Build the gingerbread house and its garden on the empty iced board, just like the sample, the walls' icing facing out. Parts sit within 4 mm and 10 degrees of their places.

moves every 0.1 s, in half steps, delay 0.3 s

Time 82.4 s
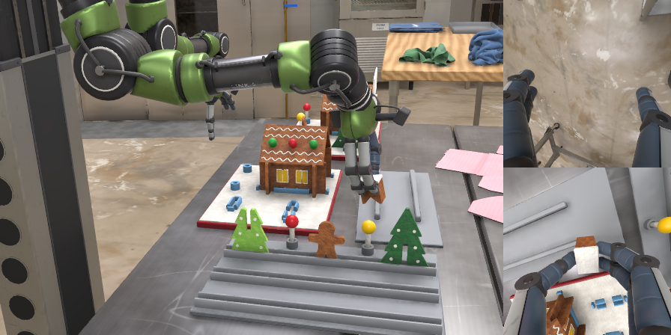C519 R543592481522597497465505406021t500481645i512519646m488518647e439539481 L469619682515592536464539415126t500575645i512426647m488426647e435545598

R481480524476428481500
R482480521474432482500
R482482521472434482500
R482482521472436480500
R482482521470436481500
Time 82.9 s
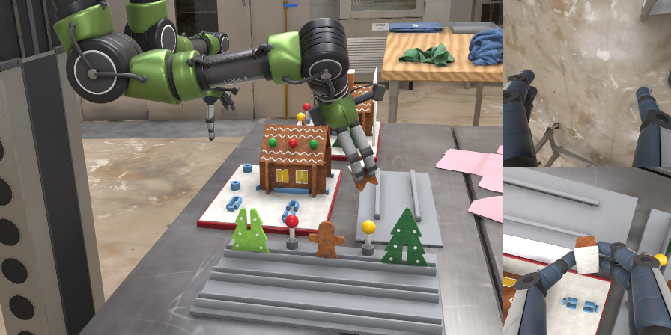C519 R540587487539592498520489403021t500481645i512519646m488518647e436540483 L469619682515592536464539415126t500575645i512426647m488426647e435545598

R482480521468438482500
R482482521465440480500
R482482521465440480500
R482482521463438479500
R480480522460438478500
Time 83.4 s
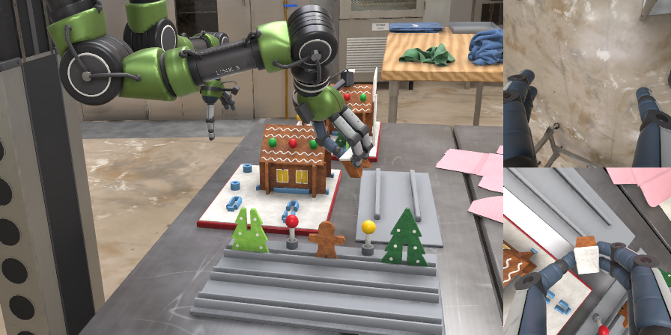C519 R537583491553585500558464427021t500481645i512519646m488518647e432542485 L469619682515592536464539415126t500575645i512426647m488426647e435545598

R481480524457438479500
R479480524453436481500
R480478526451436481500
R480478526448434485500
R480476526447434489500
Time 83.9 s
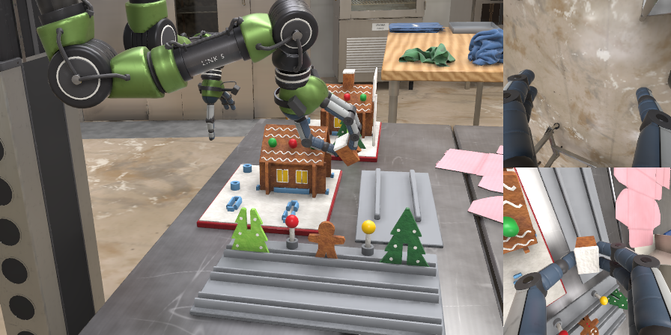C519 R533579496565576504574438474021t500481645i512519646m488518647e425543487 L469619682515592536464539415126t500575645i512426647m488426647e435545598

R482476526445434494500
R482476526446436498500
R483478525448438502500
R483480523451440505500
R484482521455442510500
